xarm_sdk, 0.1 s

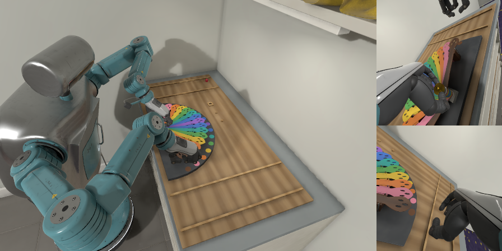R 559 -169 123, 0 0 -100, 100 0 0, 13, tips 17 27 107, 17 67 108, 6 43 74. L 463 85 76, 0 1 -100, -95 30 1, 11, tips 17 -28 106, 18 -64 107, 7 -43 69. Base. Camera 538 -633 719, 5 74 -67, 100 -6 1
right.set_servo_cartesian([559.0, -169.4, 122.7, -179.8, 0.2, 90.0])
right.set_gripper_position(113)
right.move_thumb(17.4, 27.2, 106.7)
right.move_index(17.3, 66.5, 107.7)
right.move_middle(6.3, 43.5, 73.8)
left.set_servo_cartesian([463.0, 84.6, 75.6, 179.7, 0.5, -107.3])
left.set_gripper_position(98)
left.move_thumb(17.4, -27.6, 106.3)
left.move_index(17.7, -64.0, 107.4)
left.move_middle(6.6, -43.4, 69.3)
base.move(0.0, 0.0, 0.0)

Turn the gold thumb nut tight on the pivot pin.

right.set_servo_cartesian([558.9, -169.3, 123.6, -179.9, 0.2, 90.0])
right.move_thumb(17.0, 27.4, 106.7)
right.move_index(16.9, 66.8, 108.0)
right.move_middle(6.3, 43.5, 74.0)
left.set_servo_cartesian([463.8, 84.8, 75.5, 179.7, -0.2, -132.3])
left.set_gripper_position(0)
left.move_thumb(17.3, -32.0, 104.9)
left.move_index(18.6, -58.6, 105.4)
left.move_middle(6.6, -43.4, 66.3)
base.move(0.1, 0.0, 0.0)
